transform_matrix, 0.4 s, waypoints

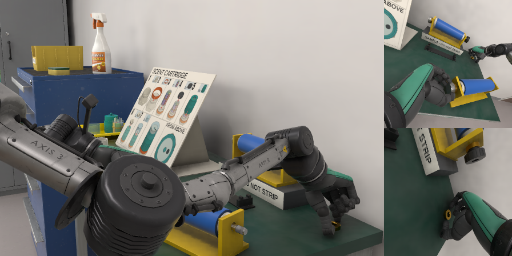R 689 -443 -2, 11 -41 -91, 97 25 1, 23, tips 16 21 106, 17 73 107, 6 43 75, -10 40 66, -21 39 60. L 454 -157 59, -5 -87 -50, -98 -4 17, 25, tips 15 -25 124, 21 -65 126, 4 -65 125, -12 -59 122, -27 -61 109. Base. Camera 5 -769 342, 67 72 -20, 73 -68 0
right matrix: -0.228 0.967 0.113 0.689 0.877 0.254 -0.407 -0.443 -0.423 0.007 -0.906 -0.002; gripper: 0.023; thumb: 0.016 0.021 0.106; index: 0.017 0.073 0.107; middle: 0.006 0.043 0.075; ring: -0.010 0.040 0.066; little: -0.021 0.039 0.060
left matrix: 0.172 -0.984 -0.051 0.454 -0.498 -0.043 -0.866 -0.157 0.850 0.175 -0.497 0.059; gripper: 0.025; thumb: 0.015 -0.025 0.124; index: 0.021 -0.065 0.126; middle: 0.004 -0.065 0.125; ring: -0.012 -0.059 0.122; little: -0.027 -0.061 0.109
base: 0.000 0.000 0.000

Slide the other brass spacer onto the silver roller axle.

right matrix: -0.226 0.969 0.101 0.689 0.878 0.248 -0.409 -0.443 -0.421 -0.004 -0.907 -0.006; gripper: 0.015; thumb: 0.017 0.026 0.106; index: 0.017 0.067 0.107; little: -0.021 0.038 0.059
left matrix: 0.173 -0.984 -0.046 0.455 -0.486 -0.045 -0.873 -0.158 0.856 0.173 -0.486 0.059; gripper: 0.011; thumb: 0.016 -0.040 0.121; index: 0.020 -0.056 0.123; middle: 0.005 -0.061 0.124; little: -0.027 -0.060 0.109
base: 0.000 -0.001 0.000
